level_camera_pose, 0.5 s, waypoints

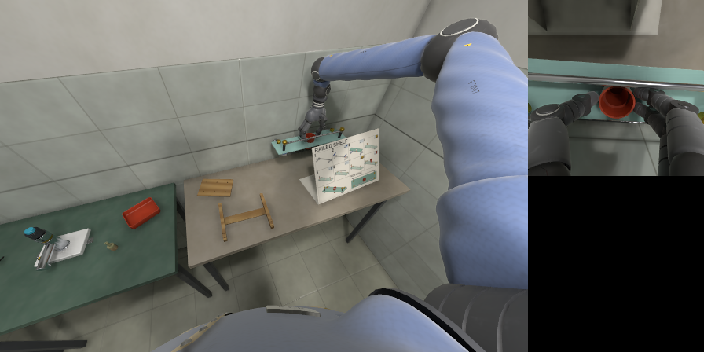R 268 596 859, -1 100 0, -94 -1 -34, 58, tips 0 -41 177, 15 39 178, -15 41 178. Base. Camera 780, 0 74 68, 100 0 0
R567649465499600500406499466058t500500500i500500500m500500500 B500500500

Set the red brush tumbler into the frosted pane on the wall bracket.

R567648465499600499406499467072t500493500i500508500m500506500
